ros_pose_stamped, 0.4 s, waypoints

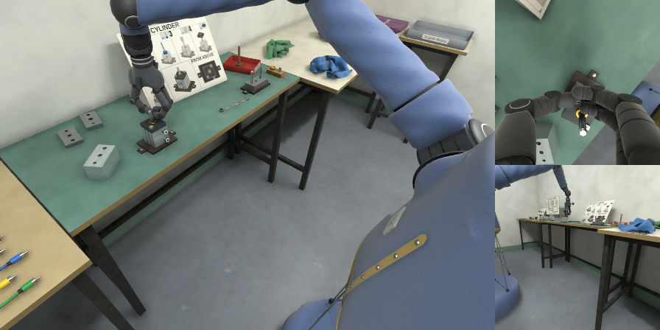R 932 -152 893, 1 0 -100, -95 -31 -1, 0, tips 0 -13 159, 15 1 156, -15 14 162. Base. Camera 276 383 1420, 34 -64 -69, -87 -50 4
pose: {position: {x: 0.9321, y: -0.1517, z: 0.8929}, orientation: {x: -0.810, y: 0.587, z: -0.006, w: 0.004}}
gripper: {position: 0.0000}
thumb: {thumb_x: 0.0000, thumb_y: -0.0133, thumb_z: 0.1592}
index: {index_x: 0.0152, index_y: 0.0013, index_z: 0.1556}
middle: {middle_x: -0.0152, middle_y: 0.0141, middle_z: 0.1615}
base: {forward: 0.0000, left: 0.0000, turn_left: 0.000}

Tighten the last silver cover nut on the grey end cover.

pose: {position: {x: 0.9287, y: -0.1524, z: 0.8917}, orientation: {x: -0.747, y: 0.665, z: -0.002, w: 0.002}}
gripper: {position: 0.0006}
thumb: {thumb_x: 0.0000, thumb_y: -0.0151, thumb_z: 0.1592}
index: {index_x: 0.0152, index_y: 0.0031, index_z: 0.1556}
middle: {middle_x: -0.0152, middle_y: 0.0158, middle_z: 0.1615}
base: {forward: -0.0001, left: 0.0001, turn_left: 0.000}
